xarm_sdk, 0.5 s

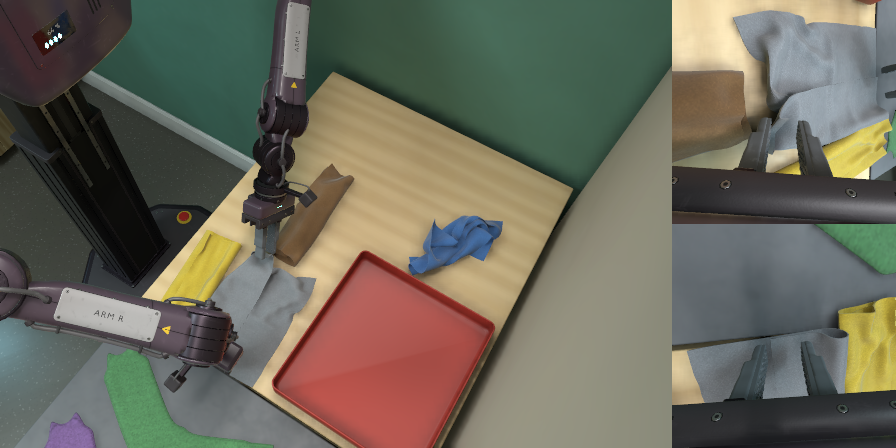R 461 -216 836, -17 0 -98, -98 -5 17, 32. L 424 19 852, 21 -55 -81, -14 -84 53, 24. Base. Camera 817 -381 1957, -24 42 -88, 85 53 2
right.set_servo_cartesian([460.7, -215.6, 835.6, 170.0, 0.8, -87.3])
right.set_gripper_position(247)
left.set_servo_cartesian([423.9, 18.6, 851.9, 147.0, -15.0, -0.2])
left.set_gripper_position(188)
base.move(0.0, 0.0, 0.0)

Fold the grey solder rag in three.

right.set_servo_cartesian([472.9, -214.9, 859.4, 171.2, 0.6, -87.2])
left.set_servo_cartesian([420.1, 36.0, 882.5, 149.3, -11.4, 5.1])
left.set_gripper_position(211)
base.move(-0.1, -0.2, 0.0)
